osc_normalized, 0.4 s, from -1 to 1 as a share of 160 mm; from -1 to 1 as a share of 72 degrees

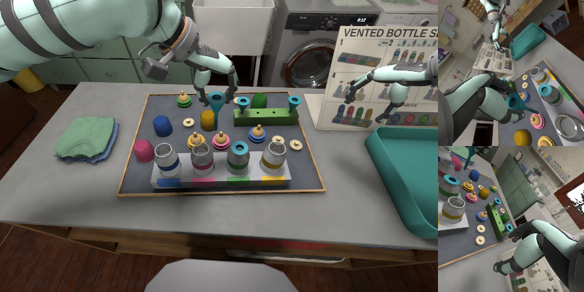R 470 -283 215, 0 0 -100, 82 57 0, 56, tips 13 5 104, 17 74 105, 3 74 106. L 452 28 241, 1 0 -100, -36 93 -1, 30, tips 12 -16 104, 18 -60 106, 3 -59 105. Base. Head 3 45. Camera 154 4 492, 59 4 -81, 6 -100 -1

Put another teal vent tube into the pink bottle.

[-0.001, 0.003, 0.001, 0.000, 0.000, 0.000, -0.40, 0.000, 0.000, 0.000, 0.000, 0.000, 0.000, 0.000, 0.000, 0.000, -0.248, 0.194, -0.019, -0.003, -0.002, -0.131, 0.29, 0.005, 0.006, 0.001, 0.000, 0.000, 0.000, 0.000, 0.000, 0.000, 0.000, 0.000, 0.000, 0.000, 0.000]
